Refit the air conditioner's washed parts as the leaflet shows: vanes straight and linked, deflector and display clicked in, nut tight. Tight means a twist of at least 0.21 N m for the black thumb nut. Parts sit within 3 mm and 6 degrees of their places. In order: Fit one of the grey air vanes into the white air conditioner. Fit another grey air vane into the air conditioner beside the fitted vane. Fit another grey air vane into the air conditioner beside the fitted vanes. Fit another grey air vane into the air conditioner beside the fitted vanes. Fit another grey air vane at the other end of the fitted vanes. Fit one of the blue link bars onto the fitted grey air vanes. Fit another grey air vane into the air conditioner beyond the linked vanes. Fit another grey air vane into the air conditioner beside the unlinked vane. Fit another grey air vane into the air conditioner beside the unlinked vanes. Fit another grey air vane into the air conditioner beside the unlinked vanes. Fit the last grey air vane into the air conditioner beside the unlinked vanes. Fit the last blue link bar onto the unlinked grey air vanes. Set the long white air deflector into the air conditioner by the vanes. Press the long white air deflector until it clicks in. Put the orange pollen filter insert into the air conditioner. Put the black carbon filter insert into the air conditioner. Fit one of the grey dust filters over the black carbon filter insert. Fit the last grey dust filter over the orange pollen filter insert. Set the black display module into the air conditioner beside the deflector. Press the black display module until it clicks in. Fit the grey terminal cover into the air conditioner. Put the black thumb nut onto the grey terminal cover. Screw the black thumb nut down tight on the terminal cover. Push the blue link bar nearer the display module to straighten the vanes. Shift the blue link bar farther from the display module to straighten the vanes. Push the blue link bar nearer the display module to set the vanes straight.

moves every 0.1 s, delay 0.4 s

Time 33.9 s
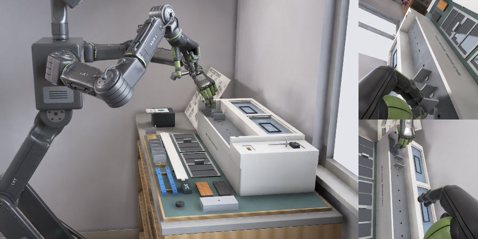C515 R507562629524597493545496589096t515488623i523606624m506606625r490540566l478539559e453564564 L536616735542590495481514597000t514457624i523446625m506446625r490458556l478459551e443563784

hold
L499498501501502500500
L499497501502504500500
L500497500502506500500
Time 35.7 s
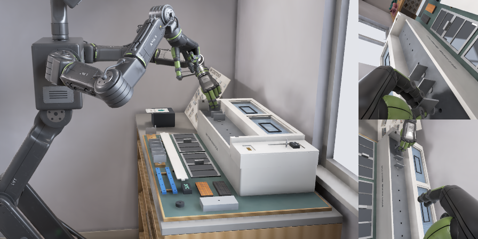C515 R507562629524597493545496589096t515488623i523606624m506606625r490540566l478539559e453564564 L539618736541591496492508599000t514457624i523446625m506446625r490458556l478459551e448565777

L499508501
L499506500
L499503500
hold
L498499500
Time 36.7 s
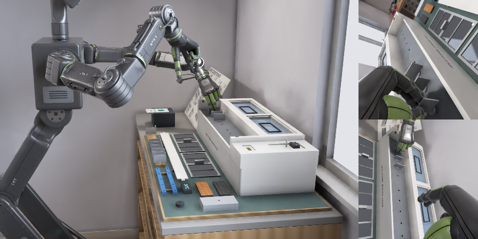C515 R507562629524597493545496589096t515488623i523606624m506606625r490540566l478539559e453564564 L539621736541591495493509599000t514457624i523446625m506446625r490458556l478459551e448568777

L499500500t500504499i500495499m500495499
Lt500508500i500492500m500493500r500500503l500500503
L498498500i500495500m500496500r500501504l500501503
L498489500t501504500i500499500r500502507l501502506
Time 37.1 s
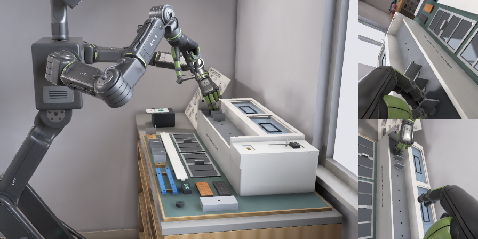C515 R507562629524597493545496589096t515488623i523606624m506606625r490540566l478539559e453564564 L539622736541591495493509599000t514460625i523445625m506445626r490458556l478459551e448568777

L496480501i500501500r500500504
L484478504r500500503l500500503e490484516
L470483506500499500500r500500502l500500502
L458494509r500500502
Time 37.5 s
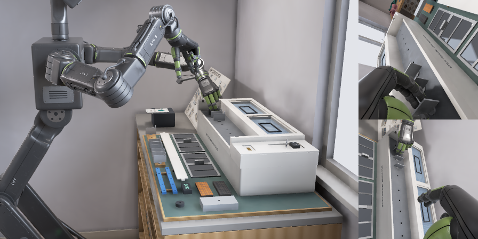C515 R507562629524597493545496589096t515488623i523606624m506606625r490540566l478539559e453564564 L539622735540591495493509599014t514467624i523438625m506439625r490458559l478459554e448568777

L451504509500499500500r500500502
L450510509500499500500l501500501e462497532
L450513509500498500500r500501501e463498527
L451515508e462501524
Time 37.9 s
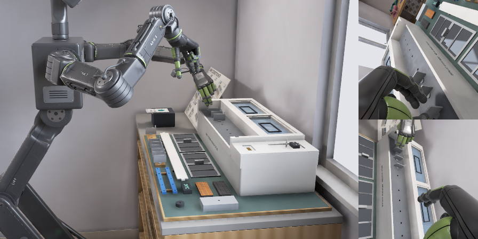C515 R507562629524597493545496589096t515488623i523606624m506606625r490540566l478539559e453564564 L531614737541591495492509599013t515467624i523439625m506439625r490459564l478460558e443562784

L452516508500499500500e464501520
L452517508500499500500
L453517508500498500500
L452520508
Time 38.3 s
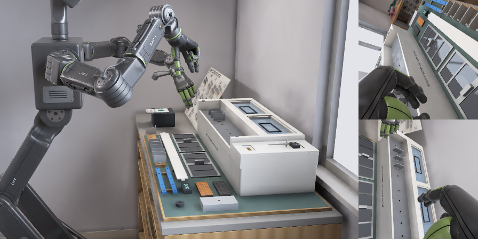C515 R507562629524597493545496589096t515488623i523606624m506606625r490540566l478539559e453564564 L509619741542591497490508599013t515467624i523439625m506439625r490459566l479461559e425561799

L453521508500499501500
L456523508500499500500
L460525507501498500500
L471522505
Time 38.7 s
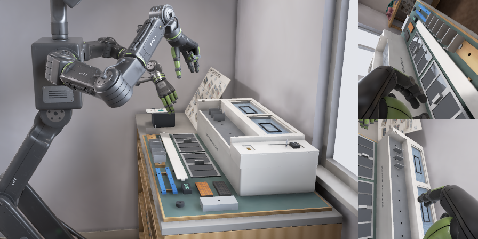C515 R507562629524597493545496589096t515488623i523606624m506606625r490540566l478539559e453564564 L488627745542591498487508599013t515467624i523439625m506439625r490460566l479461560e408562807

L482518503
L491510501
L497503500
hold
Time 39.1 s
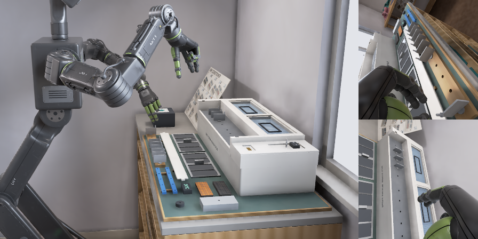C515 R506562629524597493545496589096t515488623i523606624m506606625r490540566l478539559e453564564 L470637748542591500485508599013t515467624i523439625m506439625r490460566l479461560e392564810

hold
hold
hold
hold
L500499499
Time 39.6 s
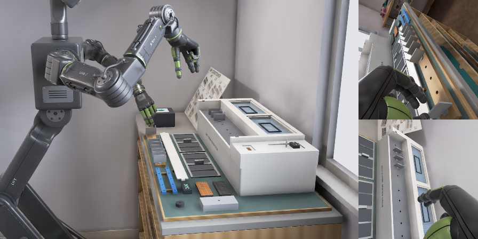C515 R507562629524597493545496589096t515488623i523606624m506606625r490540566l478539559e453564564 L467641748542591500485507599013t515467624i523439625m506439625r490460566l479461560e390565811

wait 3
R495500508500499500500t500511501i500485501m500488500 L499506500
R491503517500498499500 L500513500499500500500t500497500i500504500m500505500
R489509523500497499500t500514501i501488500m500488500 L500516500e509503499
R488515526500495499500t500512500i501489500m500488500 L499515500t500497500i500504500m500505500
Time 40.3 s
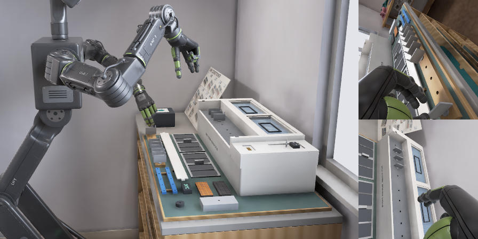C515 R507562629524597493545496589096t515488623i523606624m506606625r490540566l478539559e453564564 L467641748542591499485507599013t515467624i523439625m506439625r490460566l479461560e390565810

R488519526500495498500t500512500i500488500m500488500 L499508500t500497500i500504500m500505500
R488520525500494498500t500511500i500488500m500488500 L499502500t500497500i500504500m500505500
R487521524500494499500t500511500i500488500m500488500 Lt500497500i500504500m500505499
R488521524500494499500t500510500i500488500m500488500 L499497500t499499500i500505500
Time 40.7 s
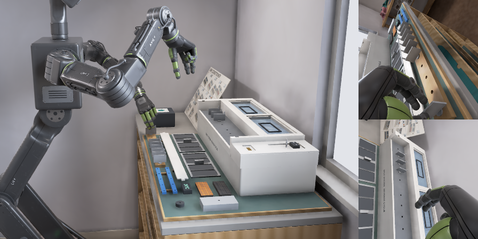C515 R504564635525597493543496590078t515500624i523590625m506594625r490540566l478539559e455565565 L468646748542591499485508599008t515465624i523442625m506443625r490460566l479461560e392566810

R489521524500495498500t500510500i500487500m500488500 L499490500t500492497i499504498m500504497
R488522524500495498500t500510500i500494500m500488500 L502480499t503474488i497511494m499512493r500500498l500500498
R488522524500494498500t500510500i500494500m500494500 L512471499t506460476i496517490m498519488r500500497
R488522524500494499500t500509500m500494500 L523466499t507458473i495520489m498520486l501500497
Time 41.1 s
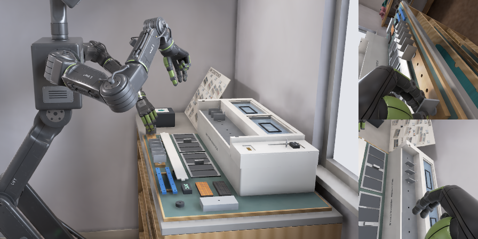C515 R499573647527596495535495594048t515514625i524575626m506579625r490540566l478539559e457569568 L468649748542591499485508599001t515463624i524446625m506448626r490460566l479461560e393567810

R489522523500494499500t500505499i499495499m500496499 L533466499500501500500t506460475i496521489m498520487r500500497
R489523522500494498500t502517494i498490497m500489496r500500497l501500498 L539469499500502500500r500500497l501499498e529492495
R489522523500494498500t500505499i500497499m500497499r500500499l501500500 L542471498500502500500l500500498
R489522523500495498500t501512496i500495498m500496498r500500498l500500498 L543473498500502500500r500500497l500500498
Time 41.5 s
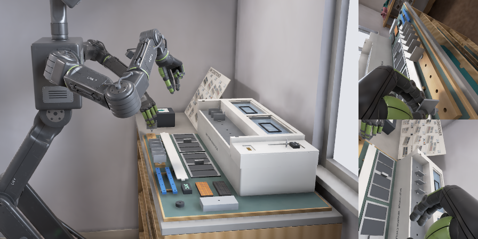C515 R494583658530595497527495596023t515526625i524564626m506564626r490540566l478539559e459575572 L470641748542591499485508599000t516460623i522447624m506449624r490460564l479461558e392565810

R488523523501495498500t499493503i501505502m500505502r500500501l500500501 L544475499
R488523522501494499500 L545476499500501500500r500499497l500499498
R488523522500494499500 L545478499500501500500e538496483
R489523522500494498500i500502500r500500501 L546480498500502499500e540495480
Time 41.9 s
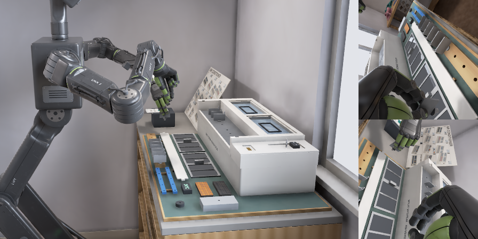C515 R490593668532595499518495598001t516540621i523555624m506556623r490540565l479539558e462580577 L486628748542591498487508599000t516459623i524447625m506449624r490460561l479460555e403562808

R489524522501494498500 L548482499500502499500r500499498l500499498
R489523521501495498500 L548486499
R489523521500495498500 L547493499500501500500
R489524521500494498500 L545501499r500498499
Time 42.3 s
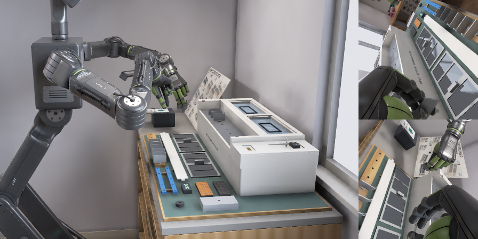C515 R485604679534594502510494599011t515534624i524560626m506561625r490540566l479539559e464588584 L506618748541591497489509599000t516459623i524447625m506449624r490459558l478459553e419561803

R489524521501494498500 L531510499500501499500
R489525521501494499500 L515515499e517508480
R489525521501494499500 L504510500
R489525521501495498500
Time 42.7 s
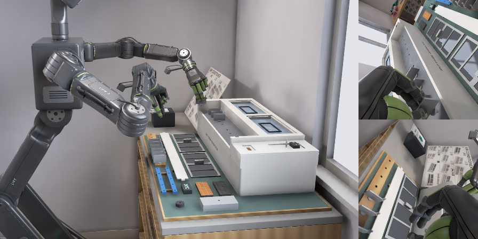C515 R481614689537593505502494600013t515533624i524561625m506561625r490540566l479539559e464595591 L528612748541591495492509599000t516459623i524447625m506449624r490458556l478458551e437562790

R490526519501495498500 L498500501
R491525518501495498500
R493523514500496499500
R494520509500497499500
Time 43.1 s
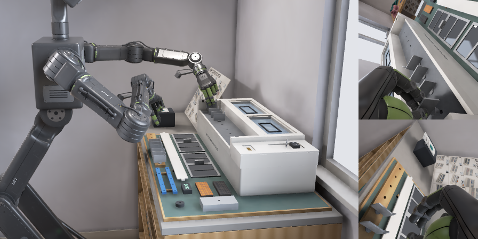C515 R477626698538592509493493599013t515533624i524561625m506561625r490540566l479539559e463602597 L537617748541591494493509599000t516459623i524447625m506449624r490457555l478458551e445565781

R497511504
hold
R499499499
hold
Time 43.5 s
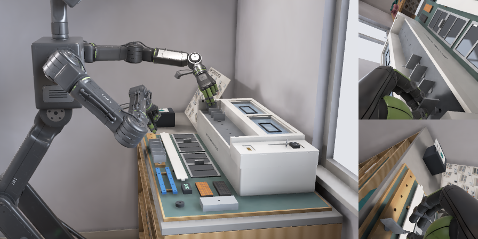C515 R473637707539591512486493599013t515533624i524561625m506561625r490540566l479539559e460608603 L537618748541591495493509599000t516459623i524447625m506449624r490457555l478458551e445565781

hold
hold
hold
R500499499
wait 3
L499497498501502500500
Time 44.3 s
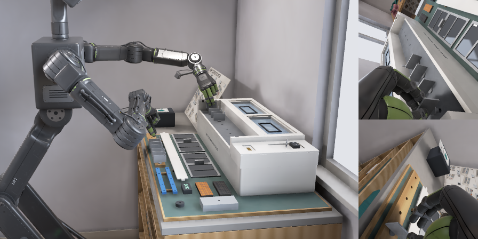C515 R472640708539591513484493598013t515533624i524561625m506561625r490540566l479539559e459610603 L537618748541591495493509599000t516459623i524447625m506449624r490457555l478458551e445565781

L500496498501505500500
L500497498501506500500
L500500497501505500500
L499500498501503500500
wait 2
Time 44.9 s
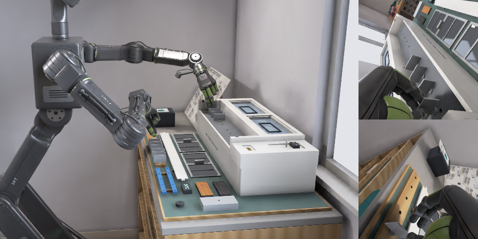C515 R473640708539591513484493599013t515533624i524561625m506561625r490540566l479539559e459610603 L537617748541591494497508600000t516459623i524447625m506449624r490457555l478458551e446565780

L498503500500500499500
L499507500
L499508499500500499500
L499505498
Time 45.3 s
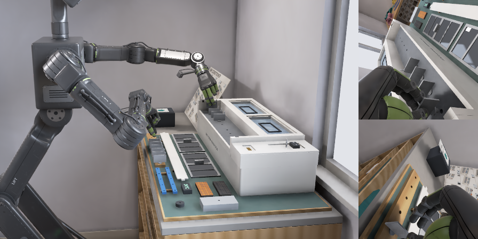C515 R473640708539591513484493599013t515533624i524561625m506561625r490540566l479539559e459610603 L538617748540591493502507600000t516459623i524447625m506449624r490457555l478458551e448565778

L498504499t504461476i495522488
hold
hold
hold
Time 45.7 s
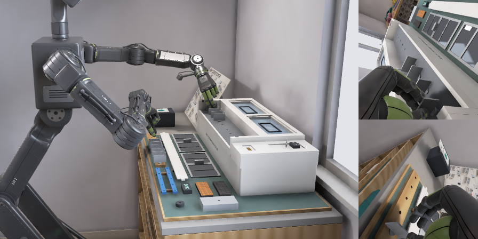C515 R473640708539591513484493598013t515533624i524561625m506561625r490540566l479539559e459610603 L538620748542591493502507600000t516459623i524447625m506449625r490457555l478458551e447567778

hold
L499498499
hold
L498498498
hold
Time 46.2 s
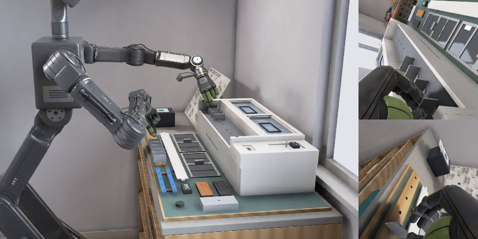C515 R473640708539591513484493599013t515533624i524561625m506561625r490540566l479539559e459610603 L538621748542591493502507600000t515459623i522447625m506449625r490457555l478458551e447567778

hold
hold
R501506499501500501500 L499500499t502479491i498512495m499511495
R502513498502500501500t500505500i500495500m500496500 L498502499t501500500i500501500m500501500
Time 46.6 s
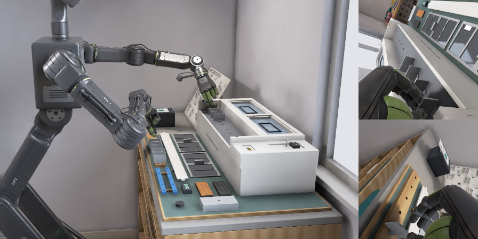C515 R473640708539591513484493599013t515533624i524561625m506561625r490540566l479539559e459610603 L537621747542591493502507600000t515459623i522447625m506449625r490457555l478458551e447567778

R501516498 Lt500502500i500498500m501498500
R499515499t500505500i500495500m500495500 Lt500503500i500496500m501496500
R499508499t500505500i500495500m500495500 L499499499t500503499i500495499m500495499
Rt500505500i500495500m500495500 L499497499i500497500
Rt499500500i500495500m500495500 L499489499t500502500m500496500r500501502l500501501
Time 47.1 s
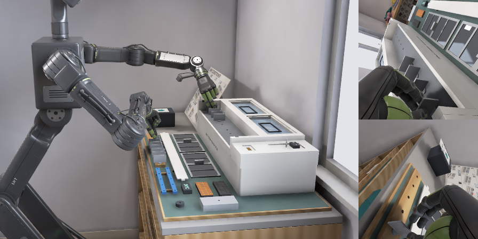C515 R473643708538591514485491598011t515534624i524560625m506560625r490540566l479539559e458610602 L537622748542591493502507600000t515460623i522446625m504449625r490457555l478458551e447568778

R499498499t502517493i498492496m500493496r500500499l500500499 L498479499t500502502i501499501m501496501r500502506l501502505
R500490499t505535482i496484492m499485491r500500497l500500497 L492473499501496501500r500501504l500501504
R501480499t507546469i494479487m498480486e505496501 L486472500501491502500t500501501i501499500r500503504l500501503e485479521
R508468499t507544471r500500497l501500497e515484501 L483477502500487503500r500502504l500500502
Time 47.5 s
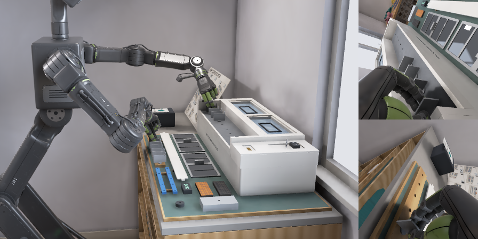C515 R473647708539591515484491598001t515539625i524555626m506555626r490540566l479539559e456612602 L537622748542591493502507600005t515464623i522442624m505444625r490457555l478458551e447568778

R517462498500501500500i493479488r500500497l501501498 L482483502500485504500
R530463496i493477488m499479486r500500497l501501498 L482488501500484504500l501500502
R538468494r500500497l500500498 L482489501500484504500r500500502
R543472493 L482490501499484504500l500500502
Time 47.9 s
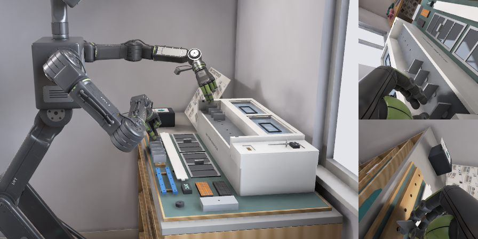C515 R474644708538591515485491598000t515541624i525552625m504553625r490540564l479539557e457611602 L536613748541591495497507600011t515466624i523441625m506440625r490458560l478460555e443561784

R545476493t507542472r500501497l500500498 L481490501499484504500r500499501l500500502
R546479493 L480491501499484504500r500499501e484481509
R546481493 L480492501498484504500e485480507
R548483493r499501498l500501499 L480492502498484504500
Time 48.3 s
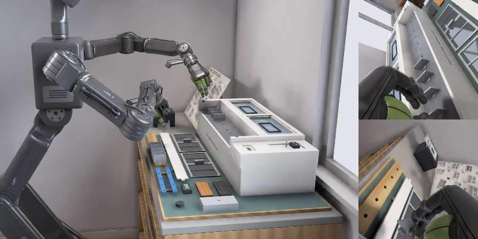C515 R486628706539591514485491598000t515542624i524553625m506553625r491540560l479540554e466600602 L527606749536593505472506596011t515466624i523440625m506440625r490461564l479460557e434554792

R548485492 L480493502498484504500
R549487492 L480494502498484504500
R549490493r500502499l500501499 L480495502498484504500
R548493493 L479495502498484504500
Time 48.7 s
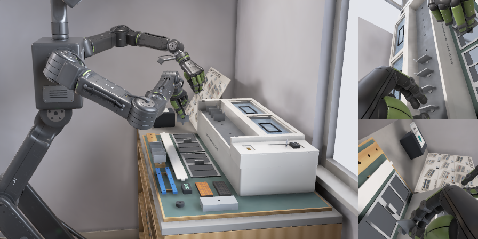C515 R506619704538591514485491598000t515542624i524553625m506553625r491541558l479540552e471591603 L519603751528595511449506586011t515466624i523440625m506440625r490460566l479460559e426546797

R546497492 L479496502498483503500e487498506
R535503493 L479497502497483503500e487500506
R522508495 L479498503497484503500e488500505
R510506497 L479499503497484503500e488504506
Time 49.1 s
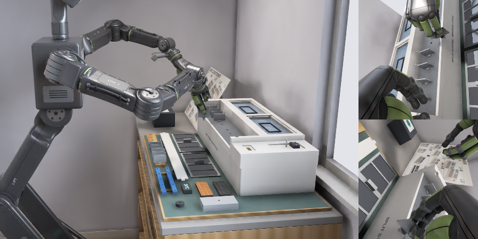C515 R528614702538591515485491598000t515542624i524553625m506553625r490542556l478541551e475585610 L510601752520597513430505571011t515466624i523440625m506440625r490460566l479460559e419540800

L479500502497484503500e489509507
L480502502497484503500
L480505503496484502500
L481507503496484502500
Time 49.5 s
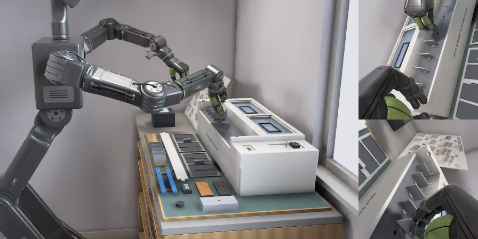C515 R544615700538591515485490598000t515542624i524553625m506553625r490543556l478542551e477582619 L501600754513598513414504552011t515466624i523440625m506440625r490460566l479460559e412539802

L482508502497484502500
L484511502497484502500
L486514502496484502500
L488517502496484501500
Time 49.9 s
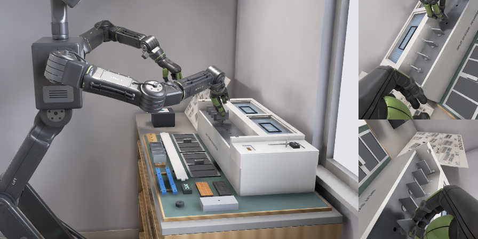C515 R545616700538591515485491598000t515542624i524553625m506553625r490543556l478542551e477582620 L492601755507599510404503529011t515466624i523440625m506440625r490460566l479460559e406542806

L491518501496485501500
Rt507542473i493476487 L493520500497487501500
L495519500498491500500
L497511499499496500500
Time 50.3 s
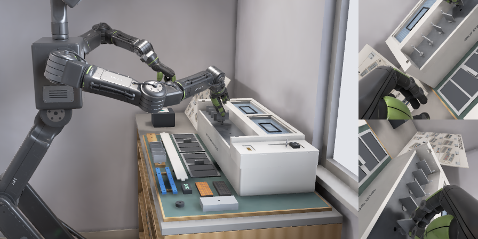C515 R545616700538591515485491598000t515542624i524553625m506553625r490543556l478542551e477582620 L485607757502600505400502505011t515466624i523440625m506440625r490460566l479460559e403545807

hold
hold
hold
R498498499500498500500
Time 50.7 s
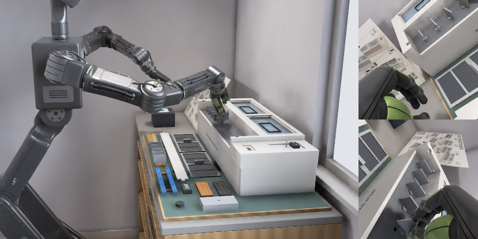C515 R545616700538591514485491598000t516542624i524553625m506553625r490543556l478542551e477582620 L482615757501600500401501486011t515466624i523440625m506440625r490460566l479460559e404549807

R498497499500497499500
R498498500501497499500
R498500499501497499500
hold
R499499499500499500500
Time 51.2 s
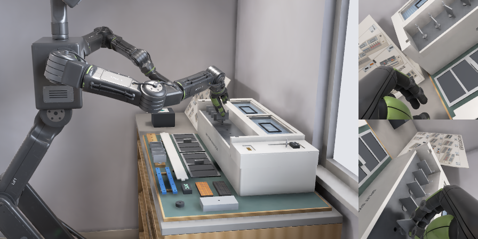C515 R544616700538591515484491598000t516542624i524553625m506553625r490543556l478542551e477582620 L482616757500600500401500485011t515466624i523440625m506440625r490460566l479460559e405549807

R499499499
hold
R499500499
R499503499
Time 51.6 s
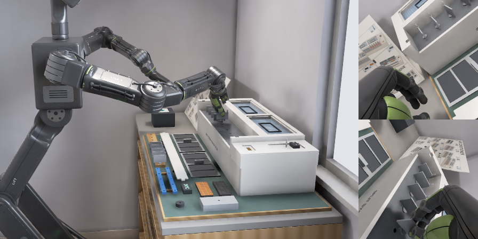C515 R544616700539591517480490598000t516542624i524553625m506553625r490543556l478542551e477582620 L482616757500600500401500485011t515466624i523440625m506440625r490460566l479460559e405549807

R499506499499500500500
R499507499
R499506499
hold
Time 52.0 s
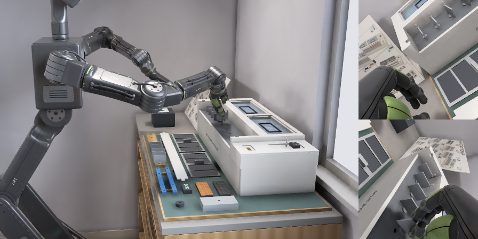C515 R544616700539591517480490597000t516542624i524553625m506553625r490543556l478542551e477582620 L482616757500600500401500485011t515466624i523440625m506440625r490460566l479460559e405549807

R498500499t506542473i493475486
hold
R499499498
Rt504533482i495481490m499484490
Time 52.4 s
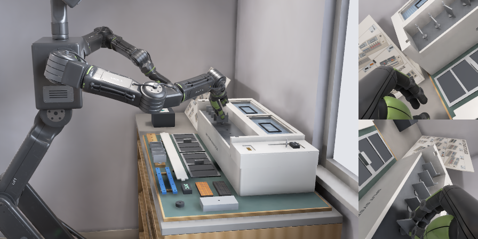C515 R544619700539591516480491598000t516542624i524553625m506553625r490543556l478542551e477584621 L482616757500600500401500485011t515466624i523440625m506440625r490460566l479460559e405549807

R499500499t501512495i498493497m500494497
R498502499t500499500i500501500m500501500
Rt500497500i500503500m500503500
Rt500496500i500505500m500505500
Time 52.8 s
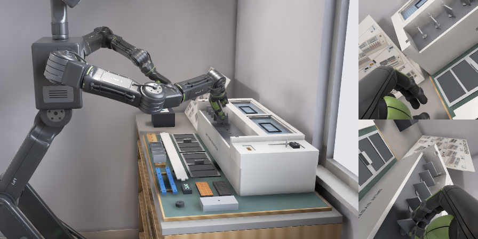C515 R544620700539591516480491598000t515542624i524553625m506553625r490543556l478542551e476584621 L482616757500600500401500485011t515466624i523440625m506440625r490460566l479460559e405549807

R499499499t500493500i500507500m500508500r500498504l500498504
R499498499i500505500m500504500l500499503
R499489499t500497500i500502500r500498507l501498506
R498479497t500496500i500504500m500503500r500500504l500500503
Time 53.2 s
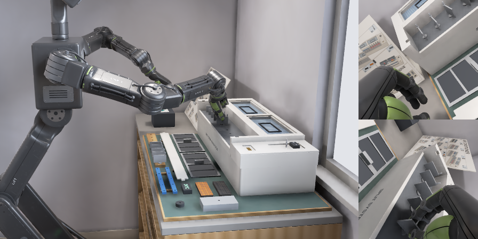C515 R544621700539591516480491598001t515539624i524555626m506555625r490543556l478542551e476584621 L482616757500600500401500485011t515466624i523440625m506440625r490460566l479460559e405549807

R492479486500504501500r500500504l500500503
R485485474500509503500l500500502
R481494466500513504500r500500502e492503458
R479502465500516505500r500500502e489504457
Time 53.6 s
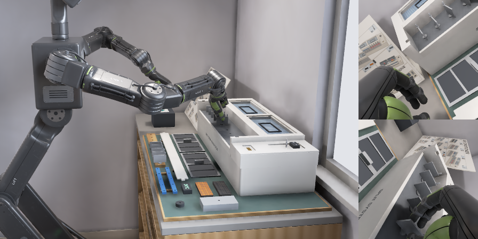C515 R544619700538591516480491597013t515533624i524561625m506561625r490541560l478540555e477584621 L482616757500600500401500485011t515466624i523440625m506440625r490460566l479460559e405549807

R479506466501517505500l501500501 Le503497498
R480508466501518505500r500499501
R480508465501518505500l500499501
R480509465501518505500l500499501
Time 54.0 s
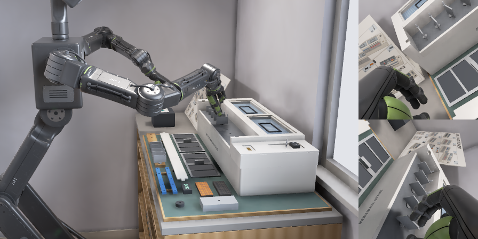C515 R539613691537592511492491599020t515530624i524565625m506564625r490541564l478540558e475583607 L482616757500600500401500485011t515466624i523440625m506440625r490460566l479460559e405549807

R480509465502518505500
R481510466502517505500
R481510466502517505500
R481510465502518504500
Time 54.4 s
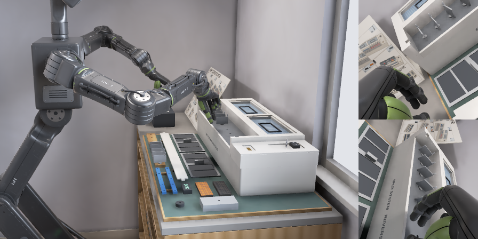C515 R531616675532595503519490598020t515530624i524565625m506564625r490540566l479540559e468585590 L482616757500600500401500485011t515466624i523440625m506440625r490460566l479460559e405548807

R480511465503518504500
R480511466503517504500
R481512466503517504500
R481513466503518504500
